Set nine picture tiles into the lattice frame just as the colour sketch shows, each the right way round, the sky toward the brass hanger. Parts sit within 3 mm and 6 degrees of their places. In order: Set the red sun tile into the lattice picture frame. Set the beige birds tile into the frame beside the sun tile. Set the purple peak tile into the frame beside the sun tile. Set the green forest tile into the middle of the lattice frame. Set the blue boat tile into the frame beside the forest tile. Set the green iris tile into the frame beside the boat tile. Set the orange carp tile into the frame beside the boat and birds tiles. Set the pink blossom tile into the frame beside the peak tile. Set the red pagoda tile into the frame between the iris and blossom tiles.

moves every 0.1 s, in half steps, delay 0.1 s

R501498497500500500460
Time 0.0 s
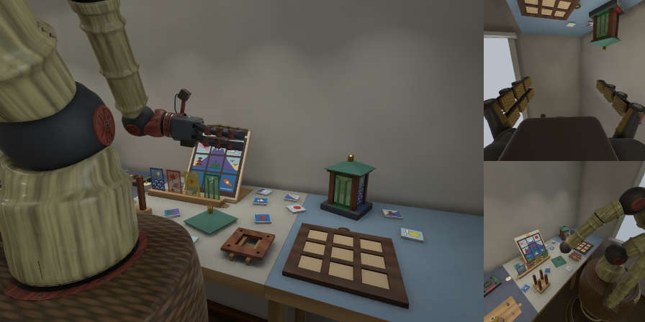C514 R502524405599515492508500600132e438435342

R504498499501500502460
R508500504505500504460
R516502513510502510500
R524506525516502516460
R533508533520504522460
R535512537524506527460
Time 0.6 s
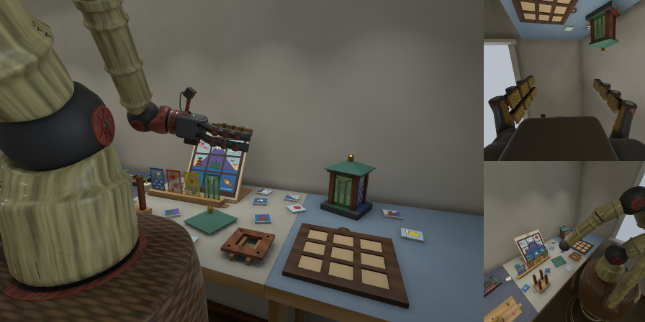C514 R504525408597521492509494599117e439434341

R536510541526508531460
R536510541528508530466
R536510538528510530500
R535510537526510531500
R532510536523512530500
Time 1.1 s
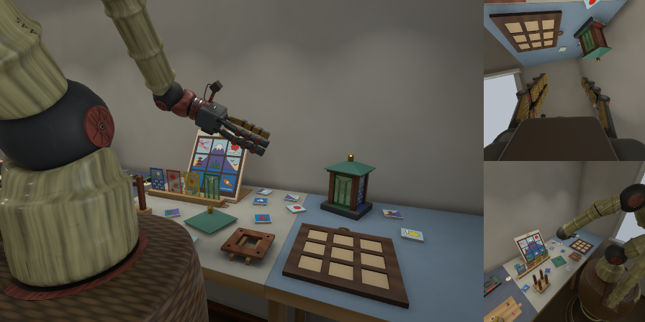C514 R513528419589546492520476595071e440432342

R532508536523512530500
R532510536523514530500
R532508536523516530500
R531508534522518529500
R531508534520518530500
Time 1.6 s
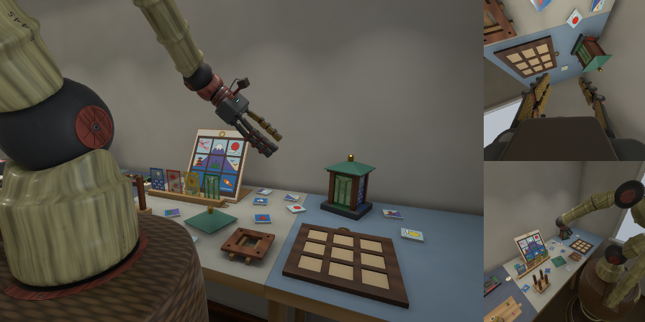C514 R521532429573568493540466585065e444430348

R533510533520518530500
R533508533519518531500
R531508534518520529500
R531508534516522530500
R532510536516522530500
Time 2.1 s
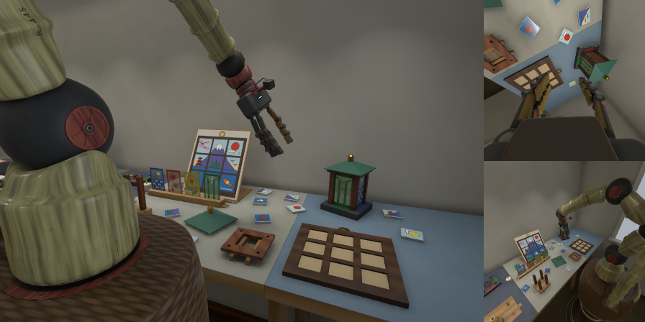C514 R529535438551586495562467571065e451428357

R532510536513522530500
R532510536513522530500
R532510536512524531500
R533508538510524529500
R534510539509524530500
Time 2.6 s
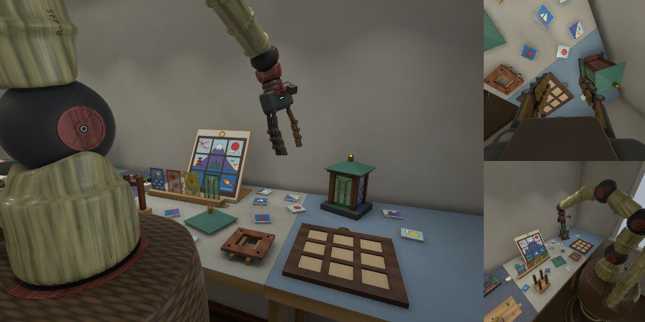C514 R537538448526597498583479552065e464430369

R532510539507522527500
R531508534505520525500
R521504527504516519500
R514502517504510512500
R505498507502506506500
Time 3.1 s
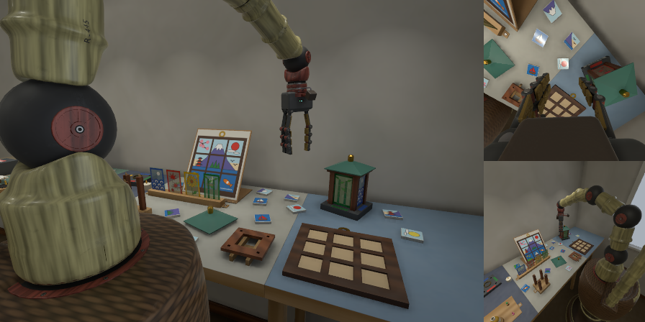C514 R545541457502600499594498535065e479437381

R500496500
hold
hold
hold
hold
R496494498
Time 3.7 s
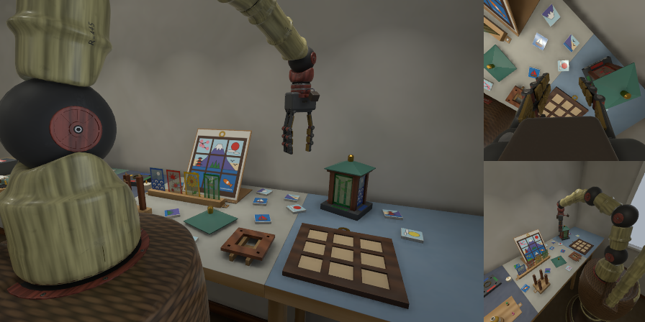C514 R546542459499600500595501532065e481439382

hold
hold
R496496498
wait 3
R496502498e503510508
R496514498e503520508
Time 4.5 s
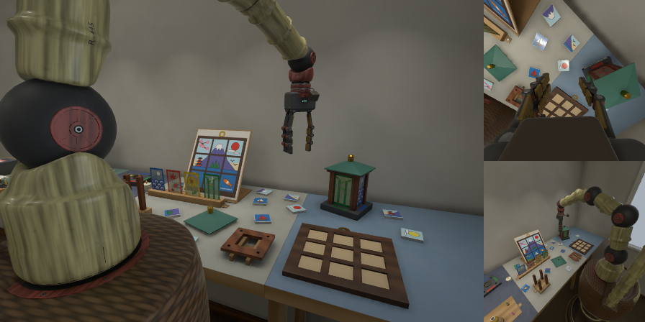C514 R546541459500600500595500533065e481438382

R496528498e503534508
R499540498e506544508
R499544498e506546508
R499538498e505542507
R497530499e502540506
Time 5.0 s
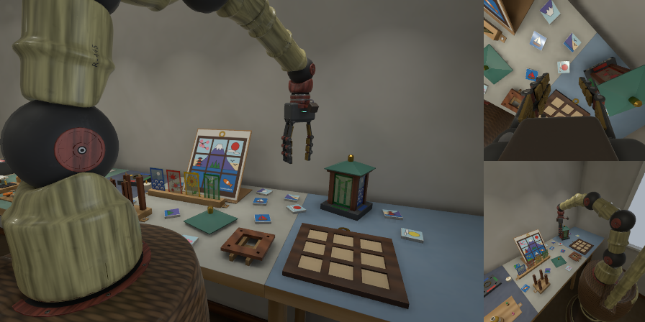C514 R546551458499600500595501533065e481445382

R496528498e502540506
R496532498e502542506
R497534499e503542508
R499532498e503540508
R499528498e502538506
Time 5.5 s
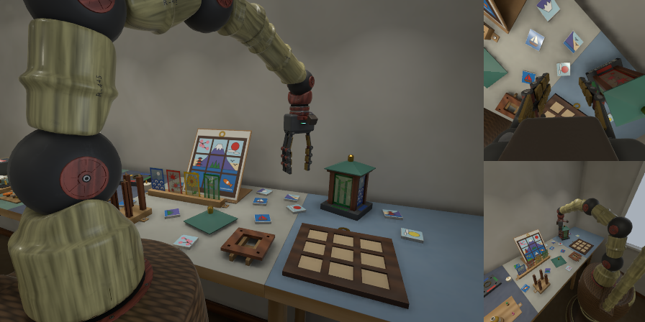C514 R546560459500600500595500533065e481454382

R498526497e501538504
R496530498e502540506
R497530499e502540506
R497532499e503540508
R497530499e502538506
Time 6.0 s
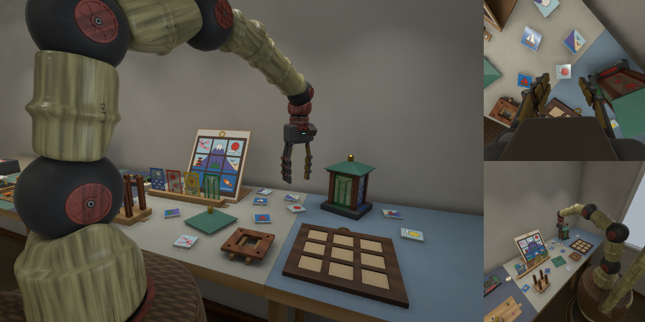C514 R546568459500600500595500533065e481463382

R496532498e502538506
R499528498e502536506
R498526497e502536506
R499526498e502536506
R496528498e502536506
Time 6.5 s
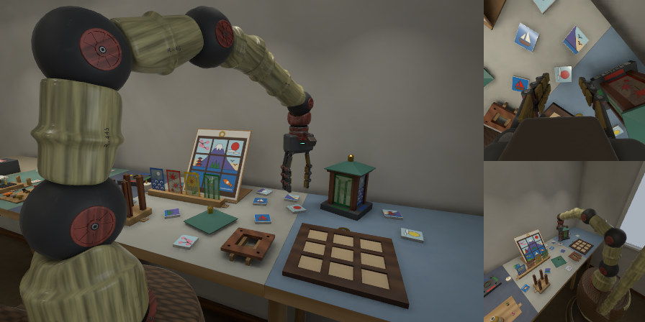C514 R546576458500600500595500533065e481471382

R497526499e502536506
R497526499e502536506
R499526498e502536506
R499526498e502534506
R499520498e501532504
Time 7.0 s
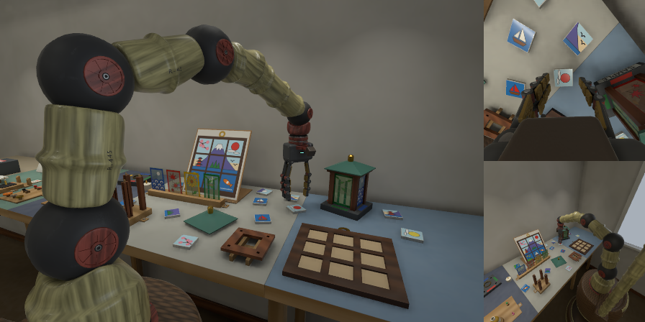C514 R546583459500600500595500533065e481479382

R496510498e501526504
Re501516504
hold
hold
R499500498
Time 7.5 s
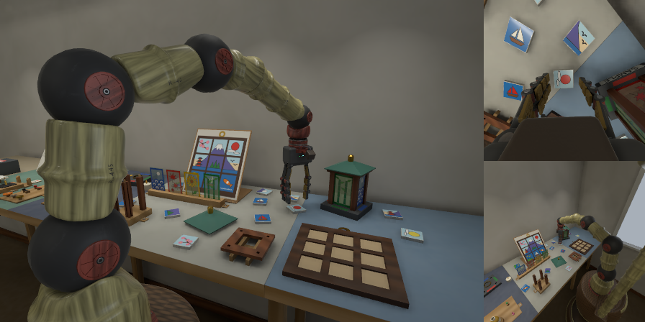C514 R545586458500600500595500533065e481483382

hold
R499502498
R497510495
R496520491
R496528491502498499500
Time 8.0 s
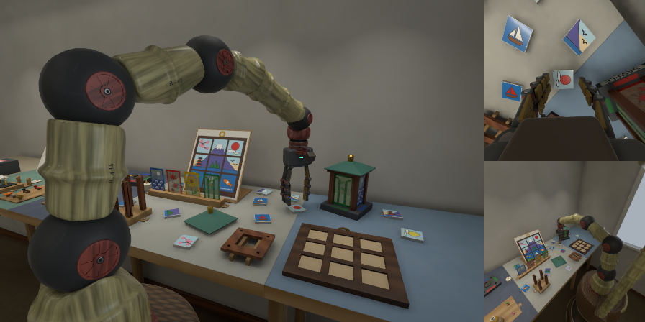C514 R545588458499600500595501533065e481483382

R497528492502498499476
R498524497
R499516498
R499508498
hold
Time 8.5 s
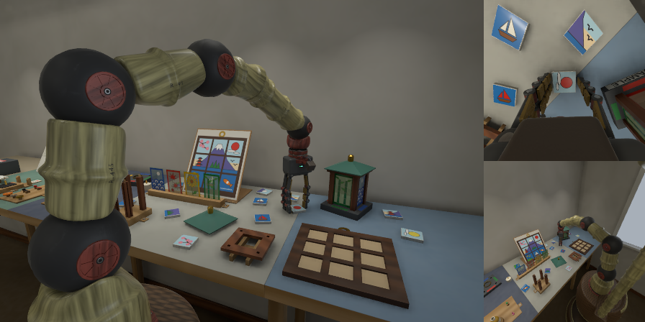C514 R545594457500600500594500533056e482485382

hold
hold
hold
hold
R497486499
R497472499
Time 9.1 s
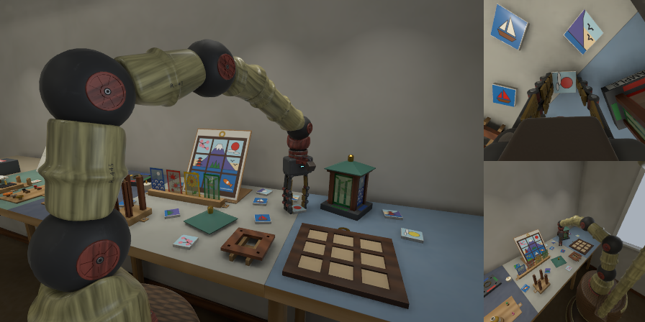C514 R545594457500600500594500533051e482485382

R499446496504492495500
R504428488508486490500
R518420466513478484500
R532430441515474483500
R546458419512470479500
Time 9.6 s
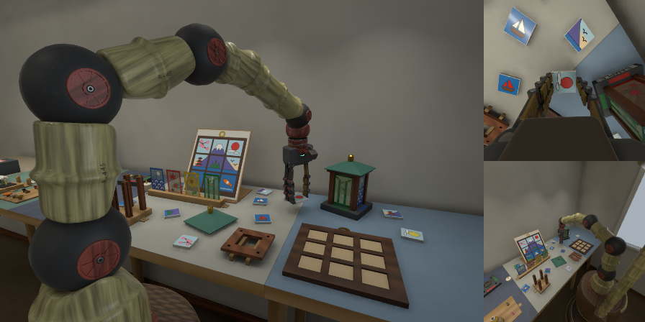C514 R547582455506600506591492541051e477478375

R555484411509470477500
R557504407506470477500
R557506407501470477500
R555504404493468486500
R554502402484468494500
